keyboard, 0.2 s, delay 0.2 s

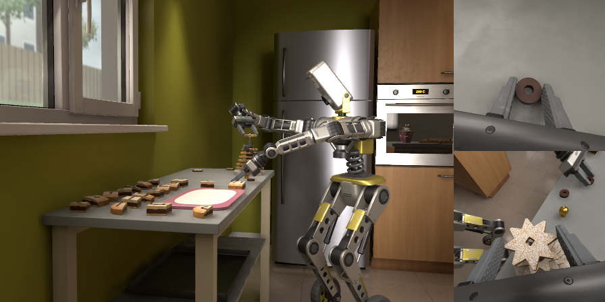R 123 31 2368, 36 65 -67, -88 0 -48, 73. L 41 237 2008, -75 64 15, 20 0 98, 35. Base. Camera 1072, 0 5 100, 100 -1 0

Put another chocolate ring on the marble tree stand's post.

R> a1 f24 x3 L> x3
